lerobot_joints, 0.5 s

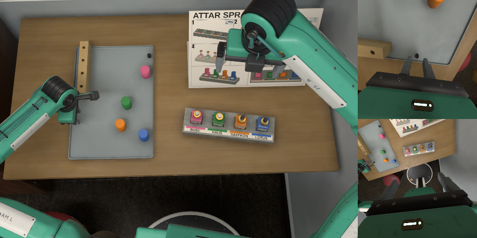R joints 143 15 -98 69 -42 112 -120, 489 -45 562, 0 1 -100, 0 -100 -1, 110. L joints 103 77 -108 111 91 -84 -51, 497 449 71, -1 -1 -100, -100 -10 1, 30. Torso joints 523. Base. Camera 101 60 1344, 32 3 -95, 11 -99 0
{"right_j1.pos": 143.3, "right_j2.pos": 14.9, "right_j3.pos": -98.4, "right_j4.pos": 69.2, "right_j5.pos": -42.4, "right_j6.pos": 112.0, "right_j7.pos": -119.6, "right_grip.pos": 100, "left_j1.pos": 102.8, "left_j2.pos": 76.7, "left_j3.pos": -108.0, "left_j4.pos": 110.7, "left_j5.pos": 91.5, "left_j6.pos": -84.1, "left_j7.pos": -51.2, "left_grip.pos": 27, "t1.pos": 523.3, "forward.pos": 0.0, "left.pos": 0.0, "turn_left.pos": 0.0}

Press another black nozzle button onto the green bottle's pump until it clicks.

{"right_j1.pos": 143.3, "right_j2.pos": 15.0, "right_j3.pos": -98.4, "right_j4.pos": 69.3, "right_j5.pos": -42.4, "right_j6.pos": 112.0, "right_j7.pos": -119.6, "right_grip.pos": 100, "left_j1.pos": 100.1, "left_j2.pos": 77.5, "left_j3.pos": -108.9, "left_j4.pos": 109.9, "left_j5.pos": 89.1, "left_j6.pos": -81.0, "left_j7.pos": -54.1, "left_grip.pos": 27, "t1.pos": 523.4, "forward.pos": 0.0, "left.pos": 0.0, "turn_left.pos": 0.0}
